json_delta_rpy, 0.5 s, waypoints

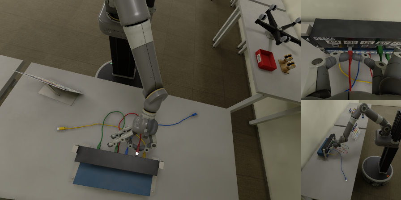R 749 219 151, 73 -9 -68, -10 -99 1, 6, tips 0 -17 159, 30 124 157, 0 12 161, -30 126 155. Base. Camera 801 163 820, -42 12 -90, -11 98 18

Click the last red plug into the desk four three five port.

{"arm": {"position": {"x": 10.9, "y": -1.1, "z": -0.3}, "rotation": {"roll": -0.1, "pitch": 0.1, "yaw": 0.4}, "grip": 0.00, "thumb": {"thumb_x": 0.0, "thumb_y": 17.0, "thumb_z": -10.9}, "index": {"index_x": 0.0, "index_y": 1.4, "index_z": -1.0}, "middle": {"middle_x": 0.0, "middle_y": -27.2, "middle_z": -18.4}, "ring": {"ring_x": 0.0, "ring_y": -0.3, "ring_z": 0.2}}}
